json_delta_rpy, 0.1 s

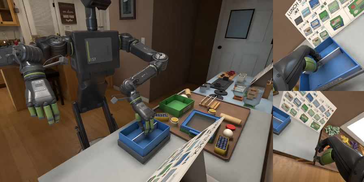R 442 -346 219, -7 0 -100, 100 1 -7, 17, tips 15 31 125, 24 63 125, 6 63 125, -10 41 66, -21 39 60. L 541 -6 61, 12 4 -99, -98 -14 -13, 0, tips 15 -40 124, 24 -55 125, 7 -54 125, -10 -43 56, -22 -42 51. Base. Camera 964 -377 512, -73 55 -40, 60 80 0

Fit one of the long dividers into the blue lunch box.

{"left": {"grip": 0.09, "thumb": {"thumb_x": -0.1, "thumb_y": 2.7, "thumb_z": 0.2}, "index": {"index_x": 0.1, "index_y": -3.5, "index_z": 0.2}, "middle": {"middle_x": 0.3, "middle_y": -3.6, "middle_z": 0.2}}}
